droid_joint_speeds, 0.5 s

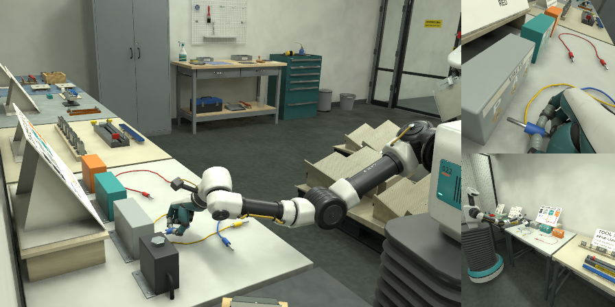R joints 60 1 51 -32 -79 84, 720 -327 32, 35 8 -93, 20 -98 0, 2, tips 18 34 106, 18 58 108, 7 45 63, -11 43 56, -22 42 51. Torso joints 263. Base. Camera 903 671 612, -31 -90 -32, -95 32 3

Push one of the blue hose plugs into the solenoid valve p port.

[0.18, -0.01, -0.36, -0.04, 0.15, 0.12, 1.00, 0.000, 0.000, 0.000, 0.000, 0.000, 0.000, 0.000, 0.000, 0.000, 0.000, 0.000, 0.000, 0.000, 0.000, 0.000, 0.000, 0.000, 0.000, 0.000]
